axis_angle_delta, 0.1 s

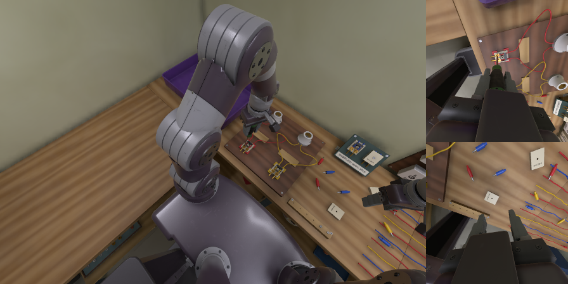R 422 -250 172, 1 -1 -100, 59 -81 1, 52. L 357 212 159, 0 0 -100, 92 -40 0, 31. Base. Camera -13 46 749, 34 34 -88, 71 -70 0

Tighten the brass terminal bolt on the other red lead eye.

right position: 0.0 0.0 0.0
left position: -0.1 0.1 -0.2; rotation: 0.00 0.00 -1.00 29.5; gripper: 2.1
base: 0.0 0.0 0.0
